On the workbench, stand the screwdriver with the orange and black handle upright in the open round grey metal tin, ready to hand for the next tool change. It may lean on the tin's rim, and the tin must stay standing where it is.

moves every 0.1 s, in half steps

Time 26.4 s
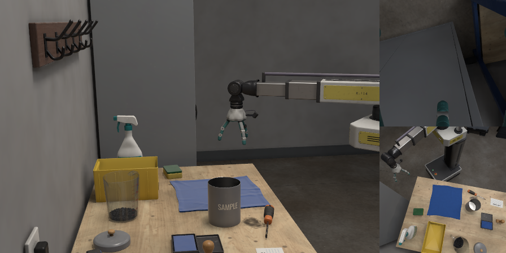C512 R548640806500600500437500423142t500418647i571541647m429541647e572578797

hold
R501500486t500504500i497498500m503498500
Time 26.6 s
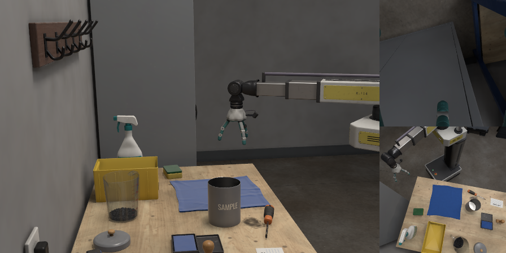C512 R548640806500600500437500423142t500418647i571541647m429541647e572578797

R503500464500498500500t500507500i494496500m506497500
R506500432500494500500t500510500i492495500m508495500
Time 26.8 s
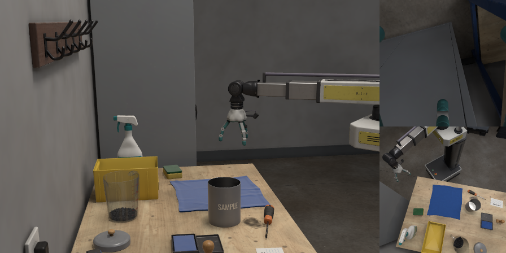C512 R549640801500600500438500422136t500424647i566538647m434538647e573578794

R508500405500492500500t500510500i491495500m509495500
R510500389500492500500t500509500i491495500m509495500
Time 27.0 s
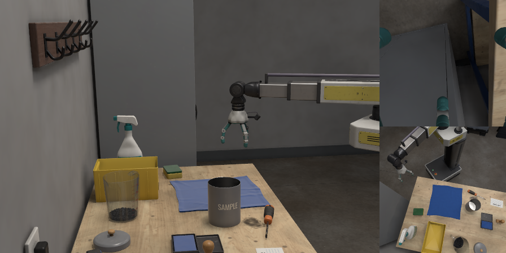C512 R550640791500600500440500420123t500431647i560535647m440535647e574578786

R509500385500490500500t500506500i491495500m509495500
R509500385500490500500t500505500i491495500m509495500
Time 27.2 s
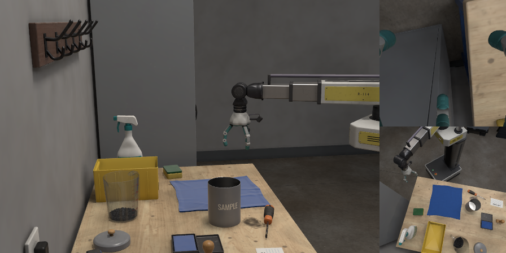C512 R551640779500600501443501418112t500435647i555531647m445532647e575578775

R509500385498490500500t500505500i491495500m509495500
R509500385498492500500t500507500i491495500m509495500
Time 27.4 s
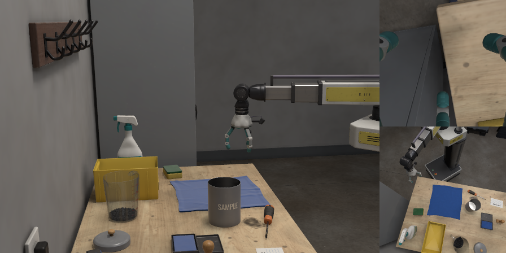C512 R552640767500600501446500416101t500438647i549528647m451529647e577578765

R509500387498492500500t500508500i491495500m509494500
R509500387500492500500t500508500i496498500m503498500
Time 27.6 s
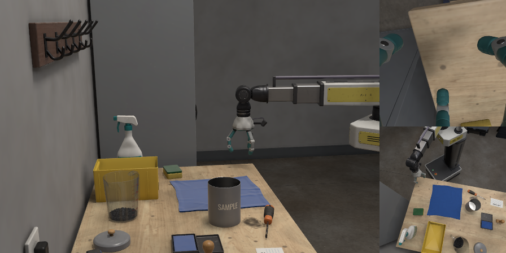C512 R552640755500600501448501415090t500443647i544526647m456525647e578578755

R509500387498490500500t500508500i496498500m504498500
R511500385498490500500t500508500i497498500m503498500
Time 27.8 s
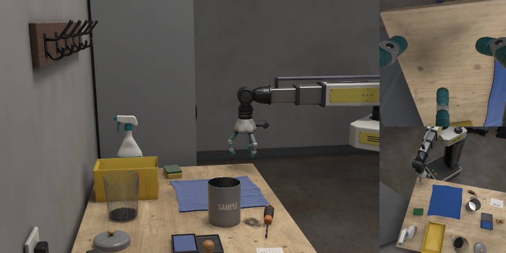C512 R553640743500600500451501413085t500448647i543525647m457525647e579578745

R511500385498490500500t500499499i495497499m505497499
R509500385500492500500t500509499i483490497m517490497
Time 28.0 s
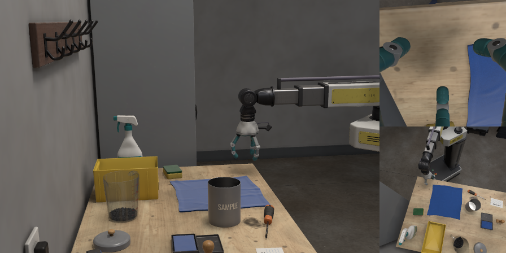C512 R555640731500600501454501411079t500449647i540523647m460523646e580578735

R509500387500492502500t500502500i499500500m501500500
R509500387498492501500t500508499i495497499m505497499
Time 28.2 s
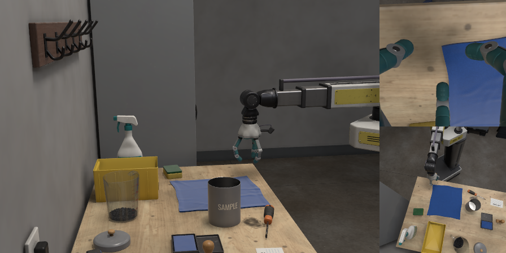C512 R555640719499600501457501410068t500454647i534520646m465520646e581578725

R509500387498490500500t500499500i508505501m492505501
R509500387498490500500
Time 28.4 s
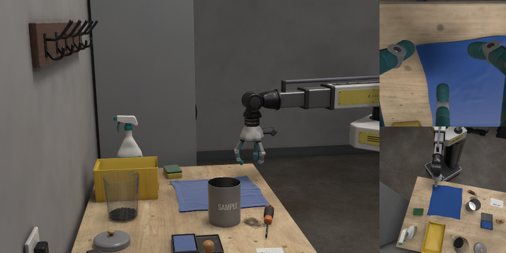C512 R556640708500600501460501408071t500455646i537521646m463521646e581578716

R509500385498490500500
R509500385498492500500
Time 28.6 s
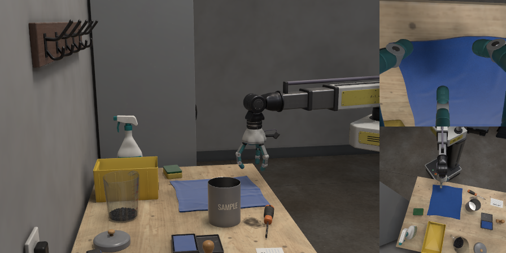C512 R557640696500600500463500407077t500453646i540523647m460523647e582578706

R509500385500492500500
R509500387500492500500
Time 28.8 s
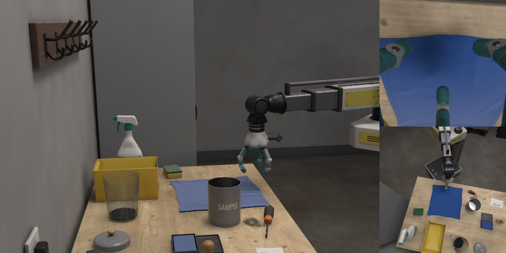C512 R558640684500600501465501406078t500453646i541524647m459524647e582578695

R509500387498490500500
R509500387498490500500
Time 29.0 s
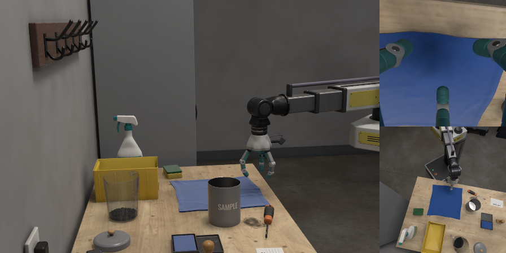C512 R559640672500600500469500405078t500453646i541524647m459524647e582578685

R509500385498490500500
R509500385498492500500
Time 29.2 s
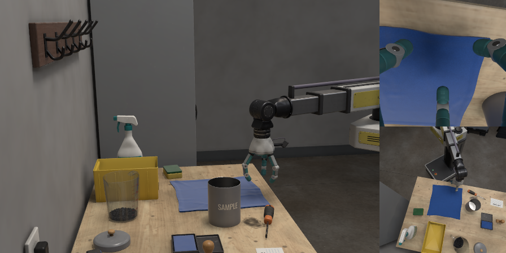C512 R560640660500600500472500404078t500453646i541524647m459524647e582578675

R509500387498492500500
R509500387500490500500
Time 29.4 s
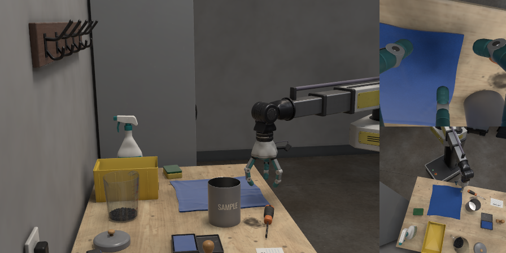C512 R561640648500600500475500403078t500453646i541524647m459524647e582578665

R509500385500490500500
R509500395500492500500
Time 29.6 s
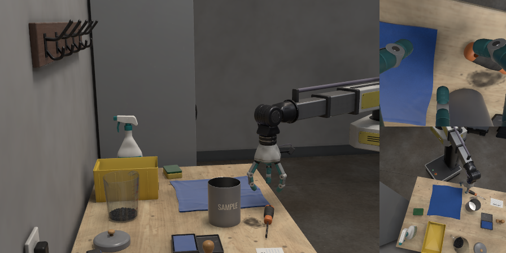C512 R562640636500600501478501402078t500453646i541524647m459524647e582578654

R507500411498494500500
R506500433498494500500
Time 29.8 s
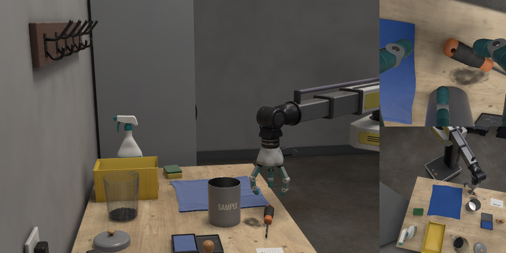C512 R562640628500600500480500402078t500453646i541524647m459524647e583578645

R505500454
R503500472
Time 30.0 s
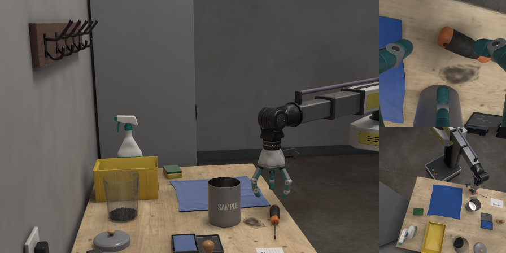C512 R563640623500600500481500402078t500453646i541524647m459524647e583578640

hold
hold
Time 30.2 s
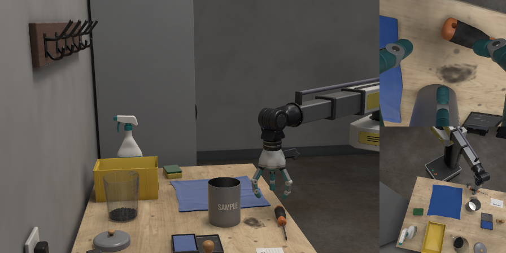C512 R563640623500600500481500402078t500453646i541524647m459524647e583578639

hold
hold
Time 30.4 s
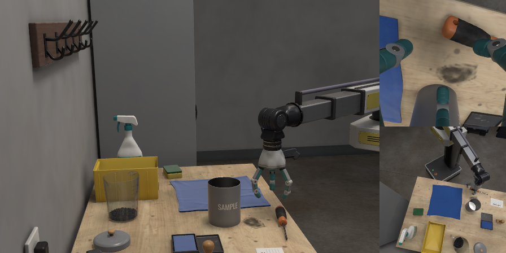C512 R563640623500600500481500402078t500453646i541524647m459524647e583578639

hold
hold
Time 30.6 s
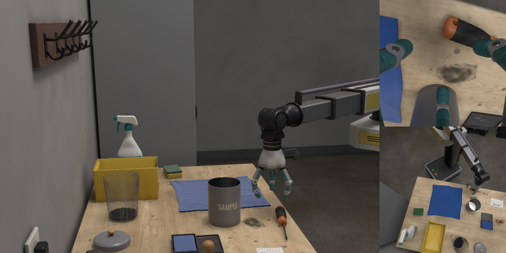C512 R563640623500600500481500402078t500453646i541524647m459524647e583578639

hold
R518500494500492500500
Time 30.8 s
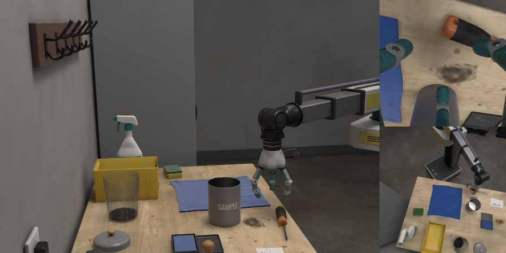C512 R563640623500600500482500402078t500453646i541524647m459524647e583578639

R532500487500484500500
R538500487500482500500
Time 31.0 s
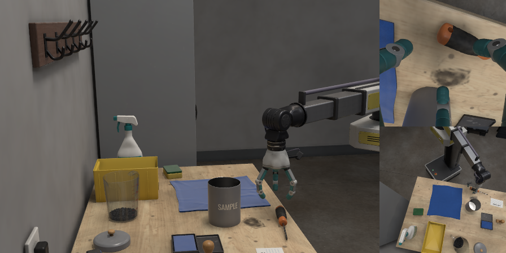C512 R567640621500600500488500401078t500453646i541524647m459524647e585578638

R529500489500484500500
R518500494
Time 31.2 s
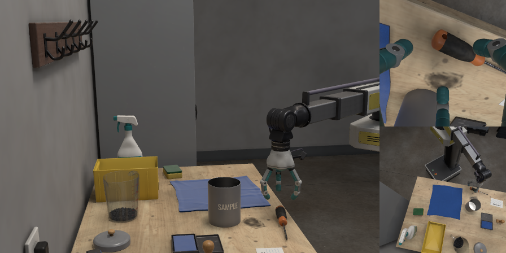C512 R570640620500600500493500400078t500453646i541524647m459524647e588578637

hold
hold
hold
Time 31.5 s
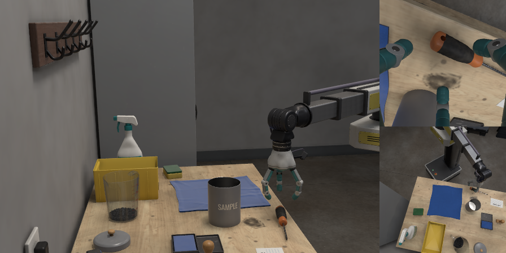C512 R570640620500600500494500400078t500453646i541524647m459524647e589578637

R500504500
R500518500e500518500
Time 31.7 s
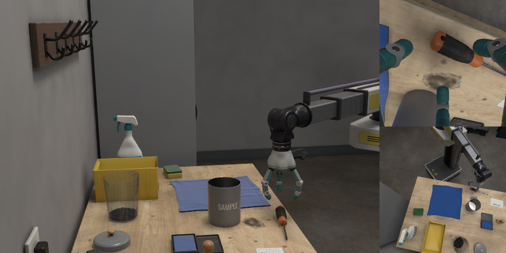C512 R570640620500600500493500400078t500453646i541524647m459524647e589578637

R500534500e500534500
R500550500e500544500
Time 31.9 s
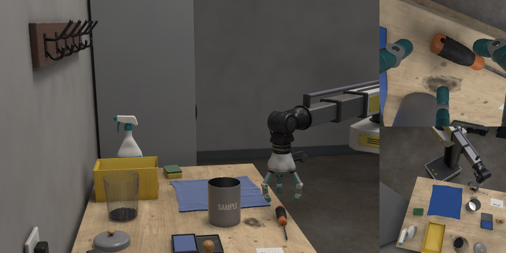C512 R570643620500600500493500400078t500453646i541524647m459524647e589581637

R500556500e500546500
R500554500e500548500
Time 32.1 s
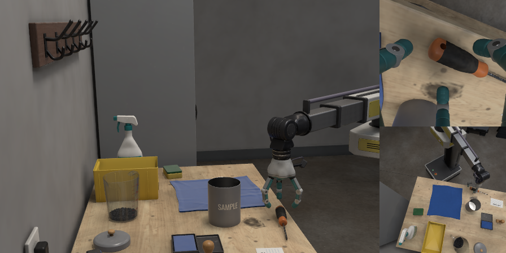C512 R570648620500600500493500400078t500453646i541524647m459524647e589586637

R500548500e500546500
R500532500e500532500
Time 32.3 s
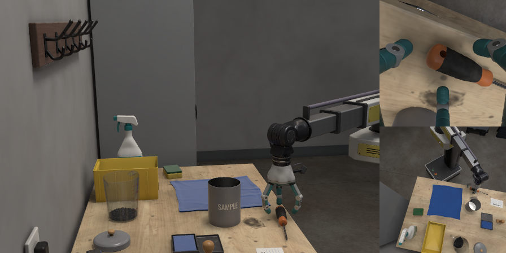C512 R570653620500600500493500400078t500453646i541524647m459524647e589591637

hold
hold
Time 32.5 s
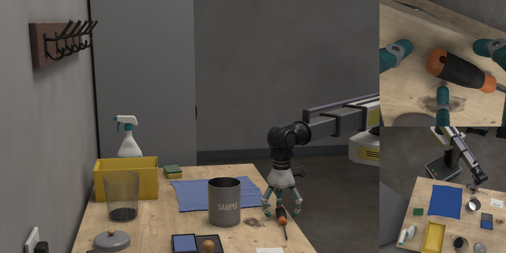C512 R570655620500600500493500400078t500453646i541524647m459524647e589593637

hold
hold
hold
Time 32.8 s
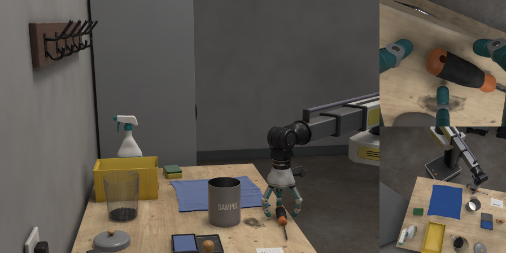C512 R570655620500600500493500400078t500453646i541524647m459524647e589593637

Rt500503500i497498500m503498500
Rt500507500i494496500m506496500
Rt500510500i491495500m509495500
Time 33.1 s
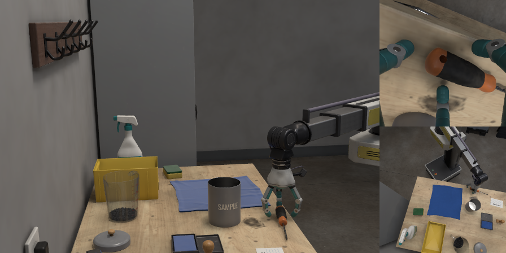C512 R570655620500600500493500400072t500456646i538522647m462522647e589593637

Rt500511500i490494500m510494500
Rt500511500i490494500m510494500
